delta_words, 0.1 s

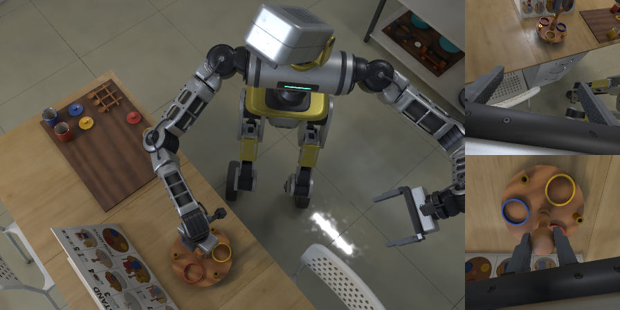R -75 1340 347, 1 100 0, 80 -1 -60, 32. L 414 1132 356, -76 65 -9, -14 -4 99, 110. Base. Camera 1511, 2 90 43, 100 -2 0

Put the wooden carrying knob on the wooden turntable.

R down 6 close 10 L right 0 B500500500
